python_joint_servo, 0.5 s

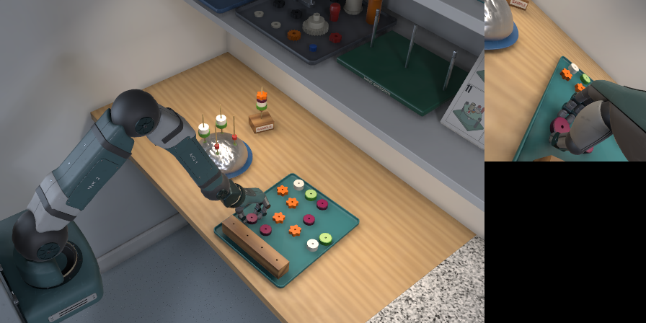R joints 3 42 115 -15 0, 606 -15 19, 2 0 -100, 100 -6 2, 25, tips 15 26 124, 21 66 125, 4 67 125. Torso joints 676. Camera -37 -920 1316, 40 59 -70, 82 -57 -1
arm.servo_j([0.056, 0.734, 2.004, -0.262, 0.000])
arm.gripper.move(0.025)
arm.move_thumb(0.015, 0.026, 0.124)
arm.move_index(0.021, 0.066, 0.125)
arm.move_middle(0.004, 0.067, 0.125)
torso.move(0.676)

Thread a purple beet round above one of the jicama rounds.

arm.servo_j([0.019, 0.631, 2.005, -0.159, 0.001])
arm.gripper.move(0.011)
arm.move_thumb(0.015, 0.032, 0.123)
arm.move_index(0.021, 0.063, 0.124)
arm.move_middle(0.004, 0.064, 0.124)
